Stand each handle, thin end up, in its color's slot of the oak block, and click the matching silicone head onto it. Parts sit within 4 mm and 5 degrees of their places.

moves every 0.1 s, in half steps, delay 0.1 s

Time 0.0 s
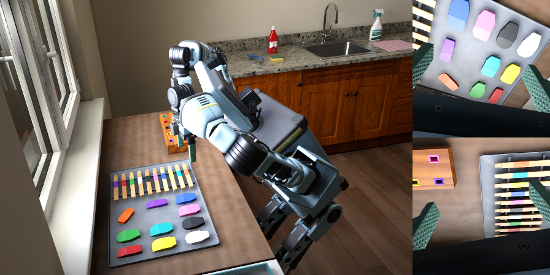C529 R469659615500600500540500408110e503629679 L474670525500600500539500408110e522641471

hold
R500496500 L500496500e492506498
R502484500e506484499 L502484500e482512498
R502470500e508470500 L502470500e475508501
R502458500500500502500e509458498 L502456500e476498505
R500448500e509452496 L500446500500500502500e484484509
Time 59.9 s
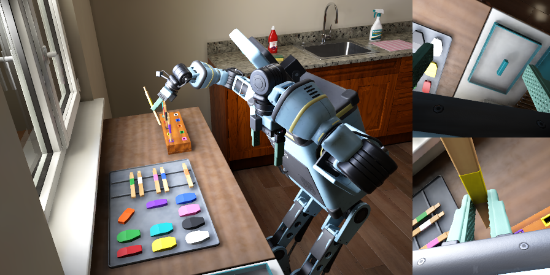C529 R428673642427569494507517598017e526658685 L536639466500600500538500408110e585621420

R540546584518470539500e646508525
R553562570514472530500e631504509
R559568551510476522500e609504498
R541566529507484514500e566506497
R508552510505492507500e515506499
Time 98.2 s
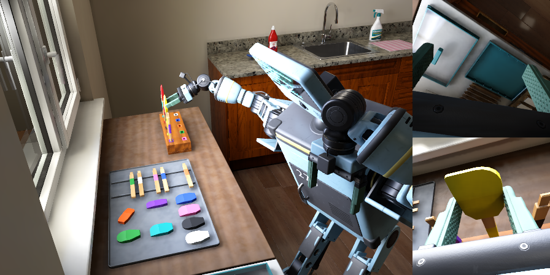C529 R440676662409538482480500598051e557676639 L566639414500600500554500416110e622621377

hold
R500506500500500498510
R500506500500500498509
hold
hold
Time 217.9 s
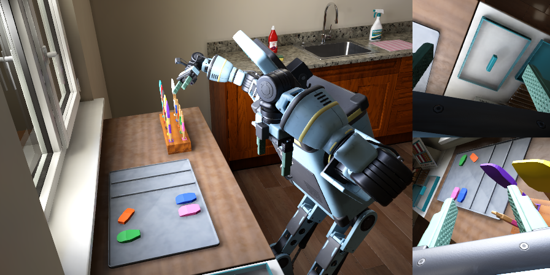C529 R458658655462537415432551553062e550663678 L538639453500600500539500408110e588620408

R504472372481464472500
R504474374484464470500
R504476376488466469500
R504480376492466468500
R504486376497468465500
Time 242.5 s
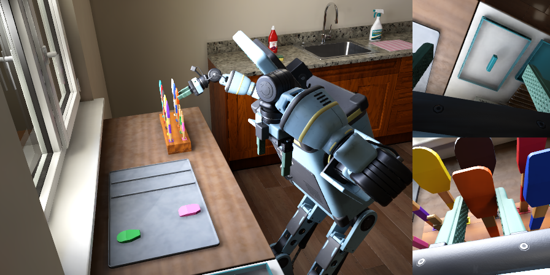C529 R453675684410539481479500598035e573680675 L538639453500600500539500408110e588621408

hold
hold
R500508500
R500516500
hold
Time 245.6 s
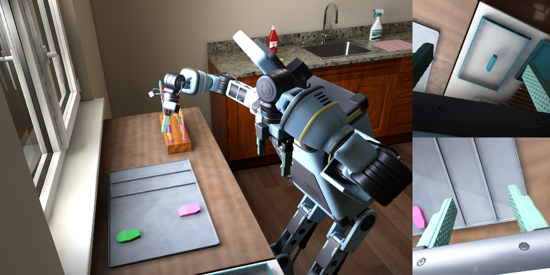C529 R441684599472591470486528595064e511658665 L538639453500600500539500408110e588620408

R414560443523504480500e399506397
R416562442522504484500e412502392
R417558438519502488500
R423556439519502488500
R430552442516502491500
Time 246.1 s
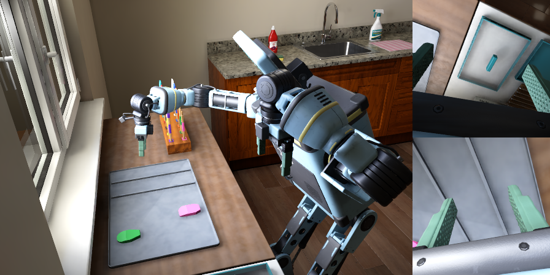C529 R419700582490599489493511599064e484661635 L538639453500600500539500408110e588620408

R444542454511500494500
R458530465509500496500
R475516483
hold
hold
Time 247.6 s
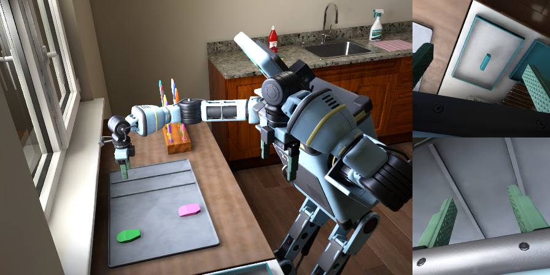C529 R406711560496600499493501600064e475662599 L542639446500600500541499409110e592620402

B506532516
B506534517
B506535518
B507536519
B507535518
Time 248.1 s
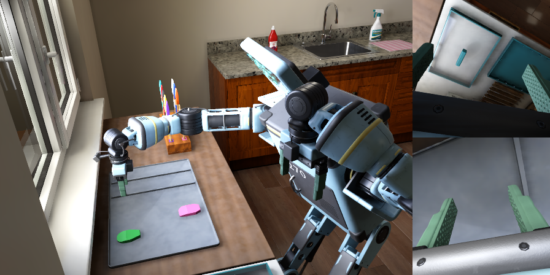C529 R410711531496600499486501599064e476662574 L552639425500600500546500411110e605620384

B506534517
B506532516
B505529515
B504525513
B504520511
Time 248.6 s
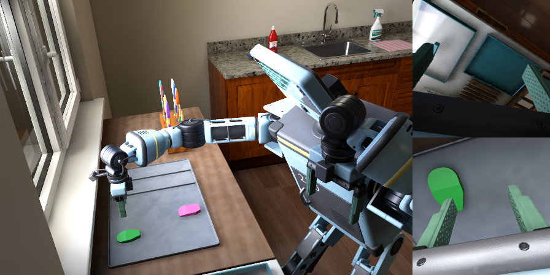C529 R415711501496600499480501598064e479662548 L564639405500600500552500415110e620620367

B503515508
B502509505
hold
hold
hold
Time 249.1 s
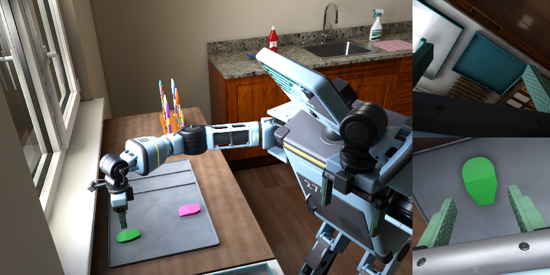C529 R418710489496600499477501597064e480662538 L569639396500600500554500416110e626621361

hold
hold
R505520495
R509542494500498500500
R507552495
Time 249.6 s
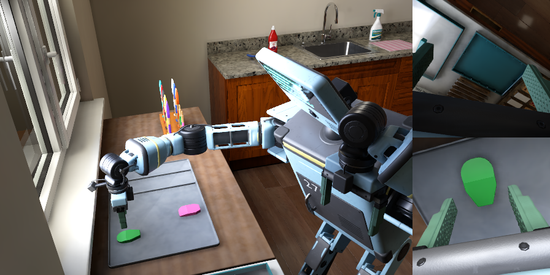C529 R418712489497600498477501597064e480663538 L569639397500600500554500416110e626620361

R505550495
R503544496
R500538498
R498530500
R500524500
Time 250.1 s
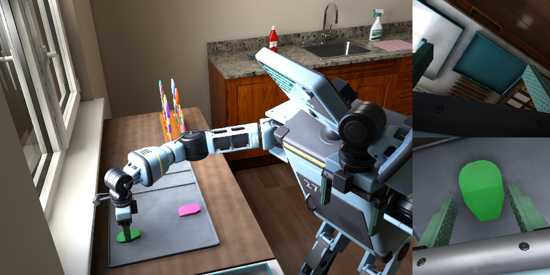C529 R419725488497600498477501597064e481669538 L569639397500600500554500416110e626620361

R500516500
R500512500
hold
hold
hold
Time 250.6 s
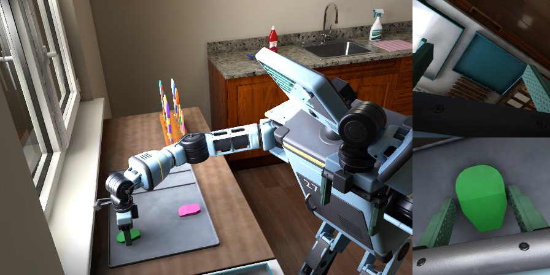C529 R419729488497600498477501597064e481671538 L569639397500600500554500416110e626620361

R500500500500500500460
R500500500500500500460
R500500500500500500460
R500500500500500500490
R500484500500500500490
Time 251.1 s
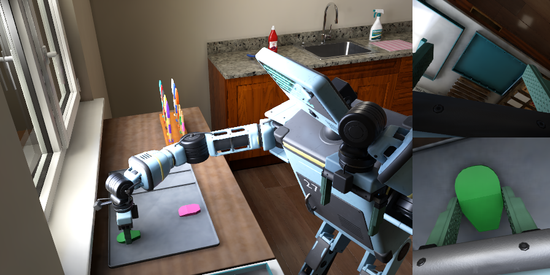C529 R419729488497600498477501597049e481671538 L569639397500600500554500416110e626620361

R500458500500500500490
R501446516489500502490
R507454546471500504500
R513466574456498505500
R518464592447498507500
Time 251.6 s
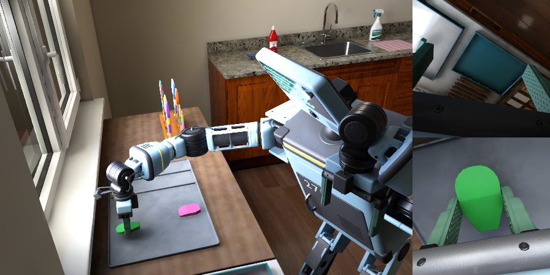C529 R420720492495599489476510597048e481668549 L569639397500600500554500416110e626621361

R521456596443496510500
R522446599444496513500
R524438599448494516500
R525434597452494516500
R525432597454494517500
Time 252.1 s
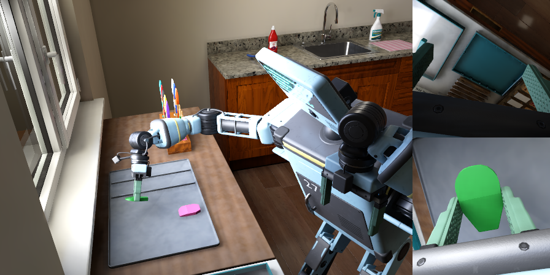C529 R425707518487581444469551581048e497668591 L569639397500600500554500416110e626621361

R525430595460494516500
R525428597463494519500
R525426595469496520500
R527426598473496521500
R529430596477496520500e559474531
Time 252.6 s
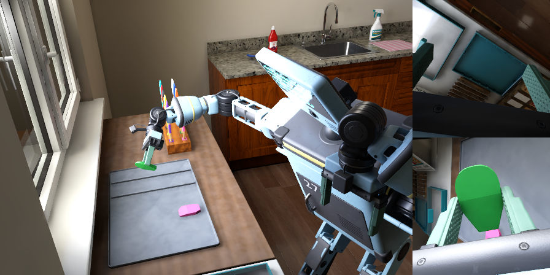C529 R432688544478553418456569557048e518656610 L569639397500600500554500416110e626621361

R528430598479498520500e553488528
R528432600483500521500e552490523
R528434602489502524500
R528442602493506523500
R527440606497508524500
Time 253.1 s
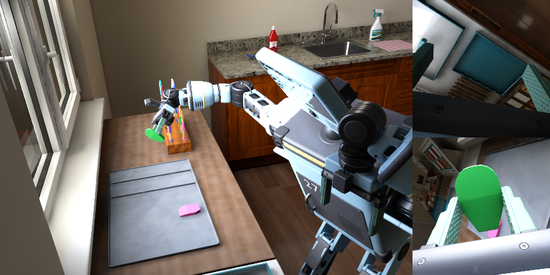C529 R439670572470534411441567545048e533651618 L569639397500600500554500416110e626621361

R527448606501510523500
R526454612505514524500
R525460616509518524500
R523468615514522523500
R522476619517526524500
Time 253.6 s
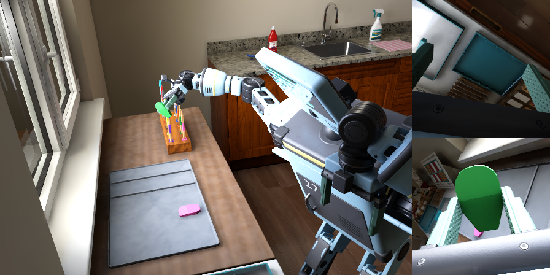C529 R446656602453527416433551554048e544649621 L569639397500600500554500416110e626621361

R521486623520530523500
R518498626522534521500
R516506630526540520500
R514516628529544516500
R514526630532548515500
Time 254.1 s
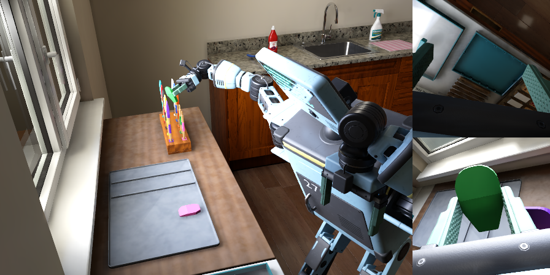C529 R452654636425529440445525580048e553648622 L569639397500600500554500416110e626621361

R509536622530548512500
R505542603527542510500
R492546560515526505500
R481544514505510503500
R484528497
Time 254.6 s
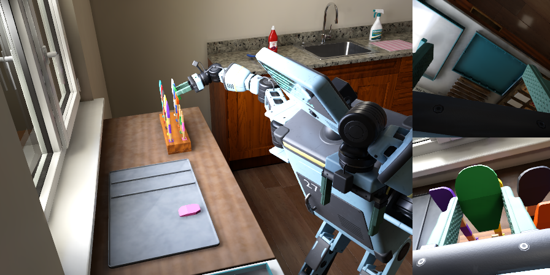C529 R453663664407529479478500597048e561653624 L569639397500600500554500416110e626621361

hold
hold
hold
R502500500496500507500
R506500501495500515500
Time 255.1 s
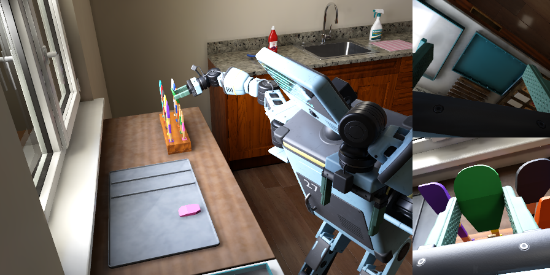C529 R452667664406529480479499598052e561654624 L569639397500600500554500416110e626620361

R508500502496500520500
R510500502495500522500
R512500502495500525500
R512502502494500527500
R512504502495498523500
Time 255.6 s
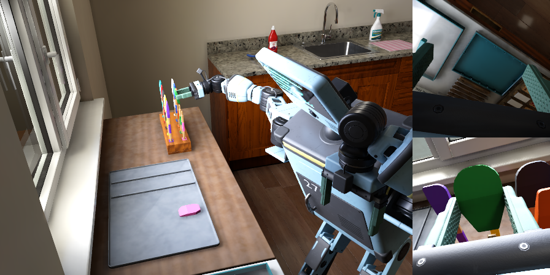C529 R454667664403510479479500598052e564665624 L569639397500600500554500416110e626620361

R510504502496498520500
R506510501
R502516500
R500520500
R500522500
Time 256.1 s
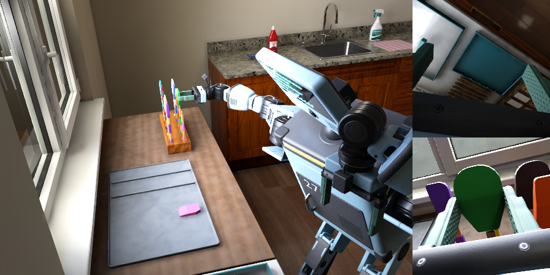C529 R456669665402496479479500598052e565674623 L569639397500600500554500416110e626620361

R500516500
hold
hold
R500514500
R500524500
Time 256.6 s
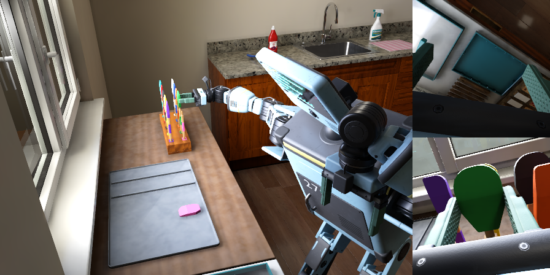C529 R456672665402495479479500598052e564676622 L569639397500600500554500416110e626620361

R500528502
R500528502
R500528502
R499524504
R500520502
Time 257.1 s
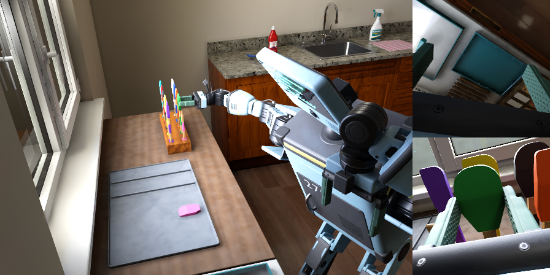C529 R456675665403494479479499598052e564679622 L569639397500600500554500416110e626621361

R500518502
R499510504
R499502504
R500492502
R500486500
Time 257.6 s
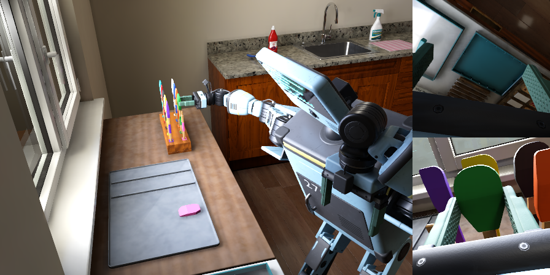C529 R456675665402495478478500598052e564678622 L569639397500600500554500416110e626621361

R502486500
R500494500
hold
hold
hold
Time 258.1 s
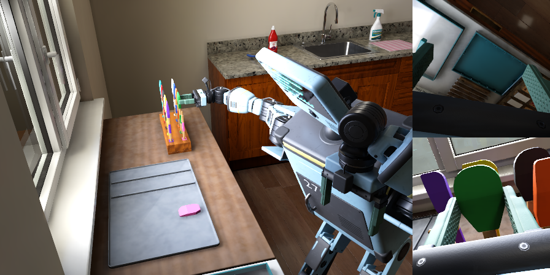C529 R456673665402496479479500598052e564676622 L569639397500600500554500416110e626620361

hold
R502510500
R500518500
R500514500
hold
hold
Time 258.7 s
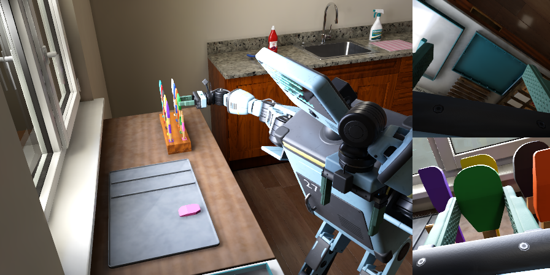C529 R456675665402496479479500598052e564678622 L569639397500600500554500416110e626620361

R500504500500500500510
hold
hold
hold
R506500501
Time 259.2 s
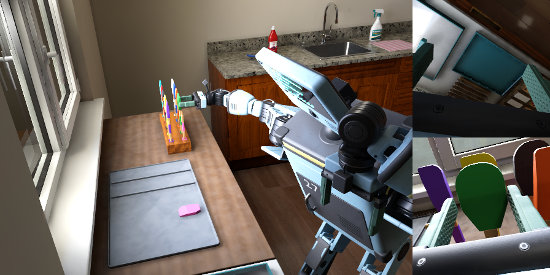C529 R456676665402495479479500598062e564678622 L569639397500600500554500416110e626620361

R529502508e519506498
R552504505498498498500e538512496
R562514466497484495500e552508495
R558526420495466495500
R547534391491454492500
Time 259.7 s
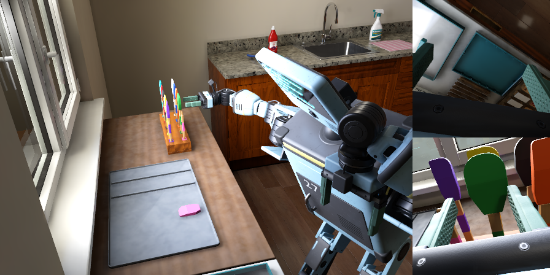C529 R465677663403497474474501597062e572680621 L569639397500600500554500416110e626621361

R536538377490448488500
R531540372489444483500
R529538371490444481500
R527536371490442478500
R527534373491442474500
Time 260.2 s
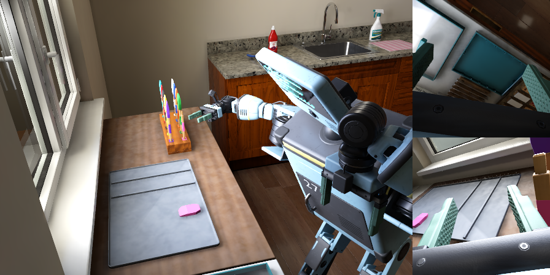C529 R475687631425503434435514574062e578680620 L569639397500600500554500416110e626620361

R522534376494442470500
R519532379494442468500
R516530383495444466500
R511528390500446463500
R507526397504450462500
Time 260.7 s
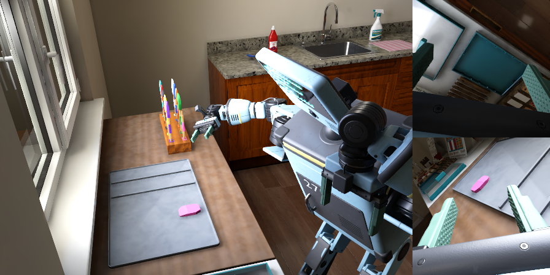C529 R481696598471513405414539531062e568675623 L569639397500600500554500416110e626620361

R503526398507452458500e415478498
R496524401509456457500
R491520406515460456500
R486518409524464456500
R481516414530468455500
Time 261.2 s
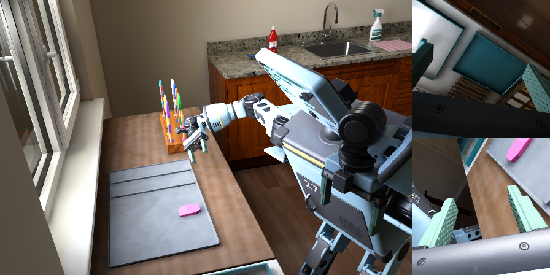C529 R482703570521522405429570501062e544667621 L569639397500600500554500416110e626621361

R476516419537476459500
R473514425545482462500
R472512431552488468500
R470512437556494475500
R471512443559500482500
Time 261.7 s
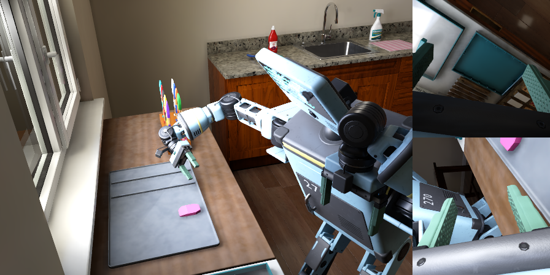C529 R476706548551540424458589519062e519663611 L569639397500600500554500416110e626621361

R473510445562504486500
R474508450563506493500
R475508454562508497500e448482454
R478508457563510501500e453478451
R481506455562512505500e450476445
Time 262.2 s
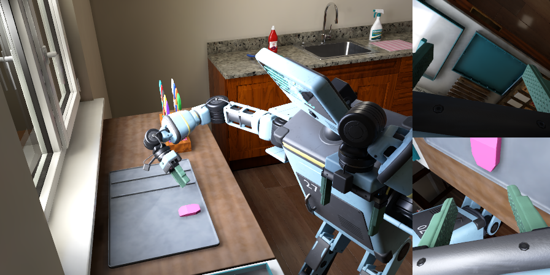C529 R468709534555570454469568567062e504660599 L569639397500600500554500416110e626621361

R485506456562512509500
R485504456561510513500
R489506457560510517500
R494510460556510518500
R505524477534508511500
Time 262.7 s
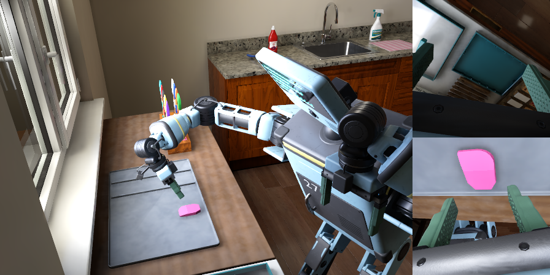C529 R464711522544590496475517595062e491654581 L569639397500600500554500416110e626620361

R514536493
R512528502502500500500
hold
R500500500
hold
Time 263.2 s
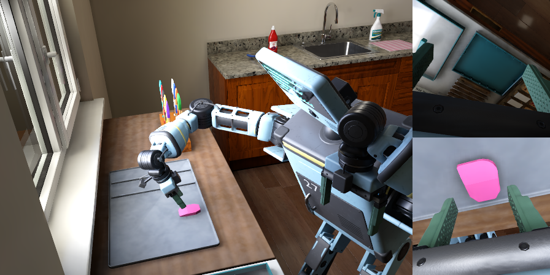C529 R466716519539591509478500597062e488654576 L569639397500600500554500416110e626620361

hold
hold
R500500502
hold
hold
